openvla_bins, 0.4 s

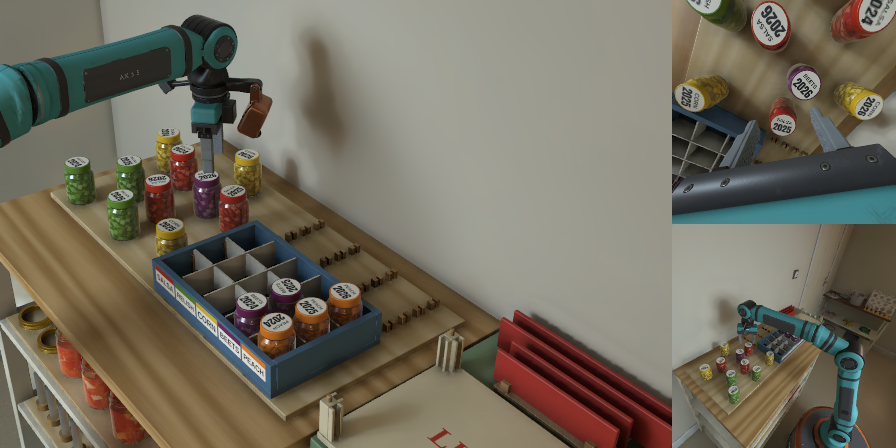R -230 -126 1681, -2 85 52, 10 -52 85, 68. Camera 946, 3 -85 -53

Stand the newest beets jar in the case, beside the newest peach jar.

118 130 154 128 128 128 157
